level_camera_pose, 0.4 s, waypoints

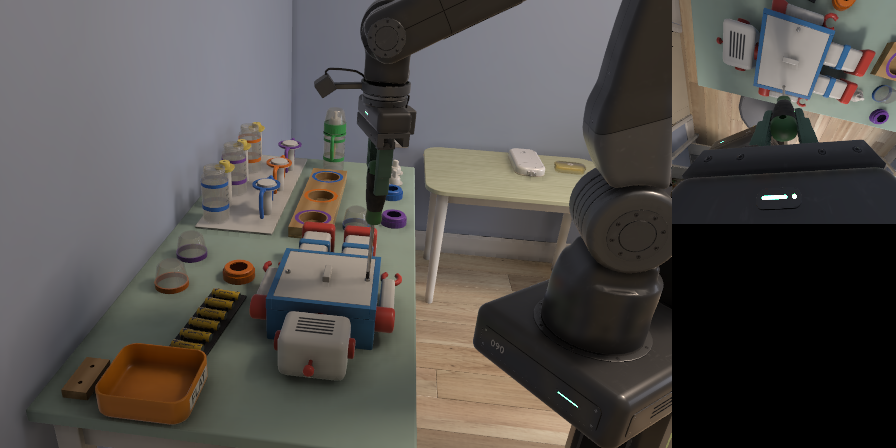R 77 333 817, -1 100 0, -22 0 98, 31. Base. Camera 585, 2 45 89, 100 -4 0
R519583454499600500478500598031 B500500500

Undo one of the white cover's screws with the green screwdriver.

R519585455500600500410500544021
